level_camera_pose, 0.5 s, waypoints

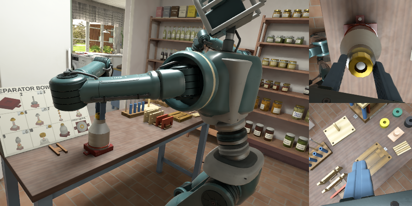R 216 104 1232, -20 82 54, 94 0 34, 0. L -198 306 791, 0 100 -1, -55 1 84, 43. Base. Camera 470, 3 28 96, 99 -10 0
R554526558480582554594500534000 L450577448500600499445501584043 B500500500

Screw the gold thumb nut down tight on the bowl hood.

R554526558480582554594500534004 L450576448500600498408500538029
